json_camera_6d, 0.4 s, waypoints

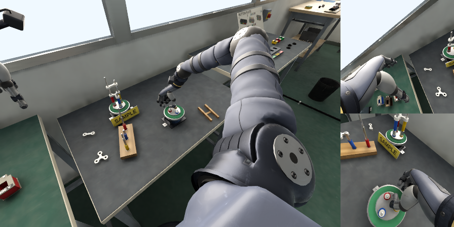R -17 -29 788, 8 92 39, -87 -12 47, 14, tips 19 25 106, 18 66 108, 6 43 74, -10 40 66, -21 39 59. L -408 -51 383, 0 70 72, 75 47 -46, 96, tips 15 12 123, 21 -106 124, 4 -106 125, -13 -107 122, -28 -104 102. Base. Head -49 46. Camera 607, 0 -70 -72
{"right": {"position": [-0.017, -0.029, 0.788], "rotation": [-0.478, 0.383, -0.790, -0.874, -0.121, 0.470], "gripper": 0.014, "thumb": [0.019, 0.025, 0.106], "index": [0.018, 0.066, 0.108], "middle": [0.006, 0.043, 0.074], "ring": [-0.010, 0.040, 0.066], "little": [-0.021, 0.039, 0.059]}, "left": {"position": [-0.408, -0.051, 0.383], "rotation": [0.661, -0.538, 0.523, 0.750, 0.473, -0.461], "gripper": 0.096, "thumb": [0.015, 0.012, 0.123], "index": [0.021, -0.106, 0.124], "middle": [0.004, -0.106, 0.125], "ring": [-0.013, -0.107, 0.122], "little": [-0.028, -0.104, 0.102]}, "base": [0.000, 0.000, 0.000], "head": [-0.849, 0.799]}

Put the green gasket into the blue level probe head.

{"right": {"position": [-0.014, -0.035, 0.783], "rotation": [-0.476, 0.382, -0.792, -0.876, -0.124, 0.466], "gripper": 0.015, "thumb": [0.014, 0.024, 0.106], "index": [0.018, 0.066, 0.108], "middle": [0.006, 0.043, 0.074], "ring": [-0.010, 0.040, 0.065], "little": [-0.021, 0.039, 0.059]}, "left": {"position": [-0.407, -0.051, 0.384], "rotation": [0.661, -0.537, 0.524, 0.750, 0.474, -0.461], "gripper": 0.096, "thumb": [0.015, 0.012, 0.123], "index": [0.021, -0.106, 0.124], "middle": [0.004, -0.106, 0.125], "ring": [-0.013, -0.107, 0.122], "little": [-0.028, -0.104, 0.102]}, "base": [0.000, 0.000, -0.001], "head": [-0.849, 0.799]}
